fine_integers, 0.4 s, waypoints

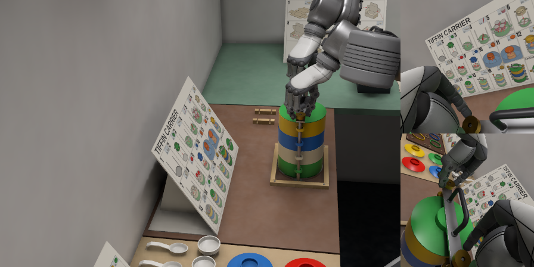R 557 -77 243, 0 0 -100, 58 82 0, 15, tips 15 28 135, 16 72 135, 7 47 80, -11 43 71. L 561 88 241, 0 0 -100, -89 -46 0, 14, tips 15 -29 134, 16 -71 136, 7 -47 80, -11 -44 71. Base. Camera 539 1319 950, 21 -82 -53, -98 -20 -7
55691,-7730,24298,9541,29893,-8,1477,1487,2846,13470,1645,7227,13541,674,4658,7976,-1096,4330,7090,56113,8765,24131,-26845,16302,-59,1384,1501,-2893,13409,1638,-7088,13553,661,-4705,8012,-1077,-4386,7140,0,0,0

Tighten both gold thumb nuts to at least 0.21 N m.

55615,-7736,24167,9553,29899,-19,0,1548,3708,13265,1689,6409,13369,670,4672,7892,-1096,4315,7037,56139,8781,24149,-26845,16304,-55,0,1704,-5217,12714,1958,-4951,12839,661,-4706,7613,-1077,-4386,6890,0,3,3
